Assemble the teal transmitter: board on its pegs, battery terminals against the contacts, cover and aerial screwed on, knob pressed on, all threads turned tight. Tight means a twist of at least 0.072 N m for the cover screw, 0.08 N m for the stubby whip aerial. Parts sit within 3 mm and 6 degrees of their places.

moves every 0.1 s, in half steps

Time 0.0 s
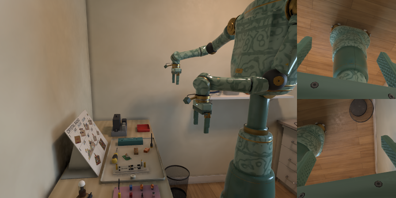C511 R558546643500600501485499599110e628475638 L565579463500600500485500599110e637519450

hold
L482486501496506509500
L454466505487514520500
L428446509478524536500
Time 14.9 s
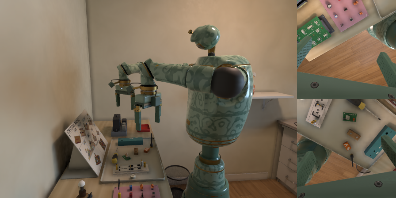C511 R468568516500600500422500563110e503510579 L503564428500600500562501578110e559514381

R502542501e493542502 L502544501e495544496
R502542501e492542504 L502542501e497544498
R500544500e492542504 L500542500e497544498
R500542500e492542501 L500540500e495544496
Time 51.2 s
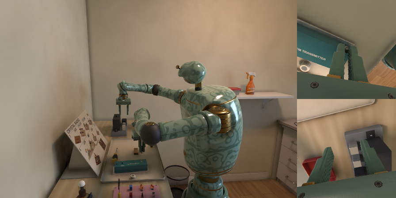C511 R455602598500600500400500491046e518558630 L493629501499600500593501538008e507572427

L524516433498486499500
L513534465
L505528486
hold
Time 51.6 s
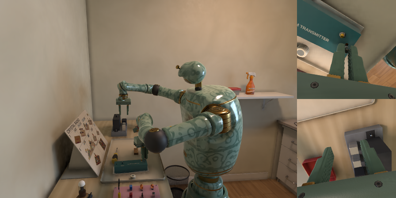C511 R455602598500600500400500491046e518558630 L497634489499600500589501545008e511575418

hold
L502500501500498500500
hold
hold
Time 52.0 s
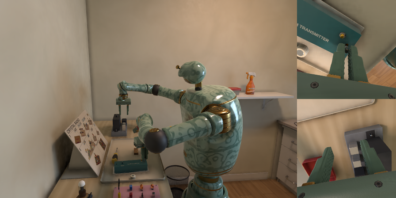C511 R455602597500600500400500491046e518558630 L497634489499600500589501546008e511575418

L502502501
L503506502
L503510502
L503510500
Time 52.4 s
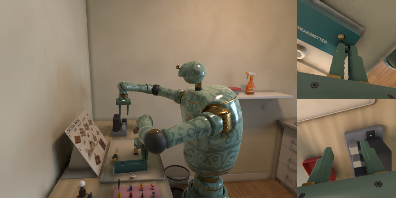C511 R455602598500600500400500491046e518558630 L497636489499600500589501546008e511576418

L501506498
hold
hold
L502502501
L502504501500500500507
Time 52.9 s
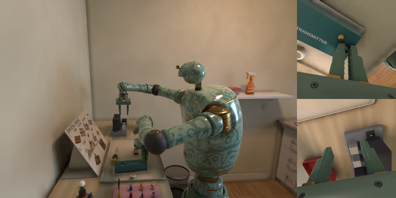C511 R455602597500600500400500491046e518558630 L497636489499600500589501546008e511576418

hold
hold
L500500500
L500496500
L498478509
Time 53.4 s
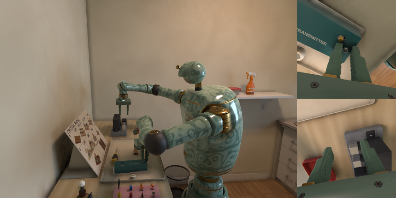C511 R455602597500600500400500491046e518558630 L497637489499600500589501546015e511577419

L494462525
L483470557
L474490585500500500505
L472504599
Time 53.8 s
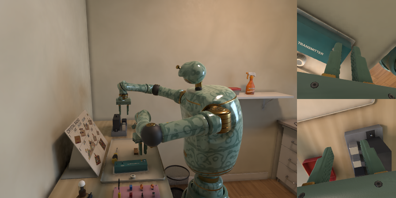C511 R455602597500600500400500491046e518558630 L494631501500600499589501546020e506572430

L469510602e484516602
L469512602e491520603
L469512602e499518606
L469514602
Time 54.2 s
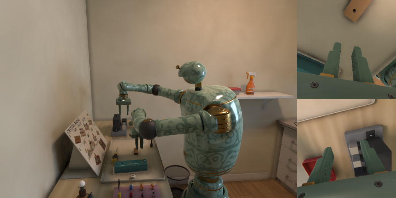C511 R455602597500600500400500491046e518558630 L488634520500600499589500546020e504575453

L470514597
L476512582
L481508563
L489504534
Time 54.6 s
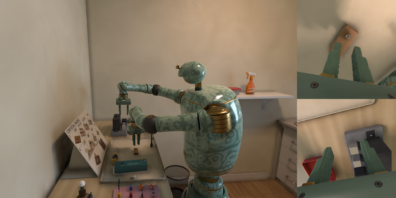C511 R455602598500600500400500491046e518558630 L481636540500600499589500546020e508577473

hold
hold
hold
hold
